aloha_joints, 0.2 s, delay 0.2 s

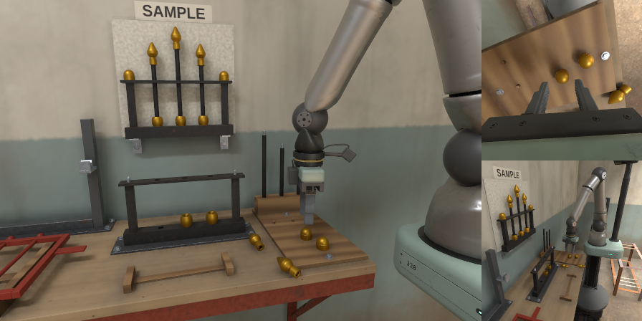R joints 27 11 -14 142 5 27 -31, 272 -196 60, 0 0 -100, 25 97 0, 42. Torso joints 479. Base. Camera 550 364 312, -21 -96 -19, -98 21 -1
[0.467, 0.188, -0.247, 2.486, 0.093, 0.472, -0.535, 0.38, 0.479, 0.000, 0.000, 0.000]

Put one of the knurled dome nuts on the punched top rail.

[0.520, 0.298, -0.195, 2.503, 0.182, 0.349, -0.620, 0.38, 0.479, 0.000, 0.000, 0.000]
